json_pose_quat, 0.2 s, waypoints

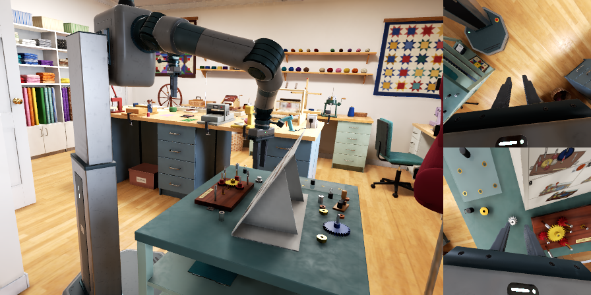R 447 -444 84, 0 0 -100, -100 -9 0, 38. L 440 279 339, 0 0 -100, 21 98 0, 31. Base. Camera -433 -1224 442, 63 74 -24, 77 -64 4
{"right": {"position": [0.447, -0.444, 0.084], "rotation": [0.000, 0.738, -0.675, -0.003], "gripper": 0.038}, "left": {"position": [0.440, 0.279, 0.339], "rotation": [0.001, -0.105, -0.994, -0.002], "gripper": 0.031}, "base": [0.000, 0.000, 0.000]}

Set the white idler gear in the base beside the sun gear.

{"right": {"position": [0.460, -0.441, 0.056], "rotation": [-0.002, 0.745, -0.667, 0.000]}}
